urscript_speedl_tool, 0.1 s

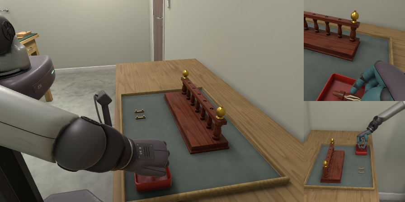R -14 360 351, -7 86 50, 99 0 13, 4, tips 15 33 124, 16 60 125, 7 44 64, -10 43 57, -22 41 52. Base. Camera 1265, -1 48 88, 100 2 0

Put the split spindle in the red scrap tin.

speedl(in_tool([-0.016, -0.004, 0.026, 0.02, -0.10, 0.02]), a=5)
rq_move(255)
set_thumb([0.000, 0.000, 0.000])
set_index([0.000, 0.000, 0.000])
set_middle([0.000, 0.000, 0.000])
set_ring([0.000, 0.000, 0.000])
set_little([0.000, 0.000, 0.000])
set_base([0.000, 0.000, 0.00])
